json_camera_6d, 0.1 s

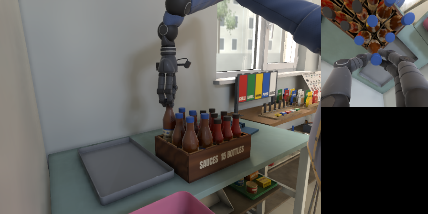R 36 -23 764, 3 98 20, -37 20 -91, 13, tips 0 -18 175, 15 18 177, -15 18 177. Base. Camera 387, -4 -98 -21
{"arm": {"position": [0.036, -0.023, 0.764], "rotation": [0.930, 0.044, -0.366, -0.367, 0.201, -0.908], "gripper": 0.013, "thumb": [0.000, -0.018, 0.175], "index": [0.015, 0.018, 0.177], "middle": [-0.015, 0.018, 0.177]}, "base": [0.000, 0.000, 0.000]}

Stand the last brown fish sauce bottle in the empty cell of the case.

{"arm": {"position": [0.032, -0.065, 0.752], "rotation": [0.930, 0.049, -0.365, -0.367, 0.189, -0.911], "gripper": 0.000, "thumb": [0.000, 0.006, 0.164], "index": [0.015, -0.002, 0.169], "middle": [-0.015, -0.001, 0.170]}, "base": [0.000, 0.000, 0.000]}
